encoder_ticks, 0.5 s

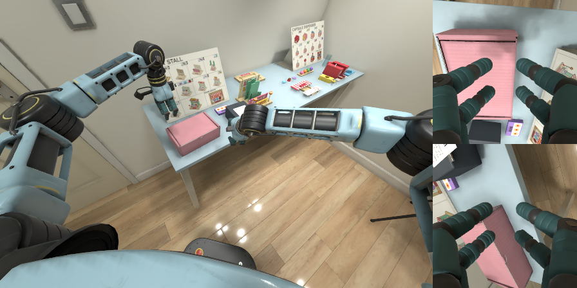R joints 98 19 -108 98 -117 55 72, 550 30 866, 52 24 -82, -78 -26 -57, 24, tips 19 -21 130, 19 20 130, -19 19 130, -19 -20 130. L joints 86 48 -78 74 -95 98 74, 561 314 916, 0 -1 -100, 67 74 0, 25, tips 19 20 131, 19 -21 130, -19 -20 131, -19 21 130. Torso joints 615. Base. Head 12 51. Camera 129 17 1309, 61 13 -78, 21 -98 0
3163,2267,816,3158,712,2672,2866,24,19,-21,130,19,20,130,-19,19,130,-19,-20,130,3032,2593,1161,2895,970,3163,2890,25,19,20,131,19,-21,130,-19,-20,131,-19,21,130,615,0,0,2048,2184,2629

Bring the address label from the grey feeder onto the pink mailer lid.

3097,2388,754,3000,554,2254,2672,28,19,-23,131,19,22,131,-19,22,131,-19,-22,131,3032,2593,1161,2895,971,3164,2890,23,19,20,131,19,-20,131,-19,-20,131,-19,20,131,615,0,0,2048,2183,2629
